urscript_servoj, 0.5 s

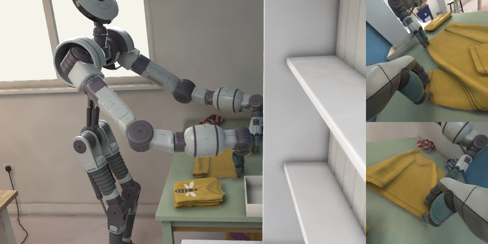R joints 58 22 -45 57 80 -79 -81, 756 -134 801, 1 -1 -100, -10 99 -1, 25, tips 21 35 153, 30 80 154, 6 81 154. L joints 58 17 -31 48 69 -79 -78, 806 153 801, 0 0 -100, -10 99 0, 25, tips 21 -35 153, 30 -81 155, 6 -81 155. Torso joints 550. Base. Camera 970 -1756 1685, -27 90 -35, 96 26 -7
servoj([1.0150, 0.3916, -0.7783, 1.0017, 1.4018, -1.3784, -1.4059]) # right
rq_move(202) # right
set_thumb([0.021, 0.035, 0.153]) # right
set_index([0.030, 0.080, 0.154]) # right
set_middle([0.006, 0.081, 0.154]) # right
servoj([1.0156, 0.2908, -0.5430, 0.8461, 1.2104, -1.3707, -1.3641]) # left
rq_move(202) # left
set_thumb([0.021, -0.035, 0.153]) # left
set_index([0.030, -0.081, 0.155]) # left
set_middle([0.006, -0.081, 0.155]) # left
set_torso([0.550])
set_base([0.000, 0.000, 0.0000])

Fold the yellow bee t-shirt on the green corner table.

servoj([1.0176, 0.3918, -0.7779, 1.0006, 1.4008, -1.3788, -1.4080]) # right
rq_move(213) # right
set_thumb([0.022, 0.039, 0.153]) # right
set_index([0.030, 0.076, 0.155]) # right
set_middle([0.006, 0.077, 0.154]) # right
servoj([1.0218, 0.2890, -0.5427, 0.8374, 1.2111, -1.3753, -1.3654]) # left
rq_move(216) # left
set_thumb([0.021, -0.040, 0.153]) # left
set_index([0.030, -0.076, 0.155]) # left
set_middle([0.006, -0.076, 0.155]) # left
set_torso([0.549])
set_base([0.000, 0.000, -0.0001])
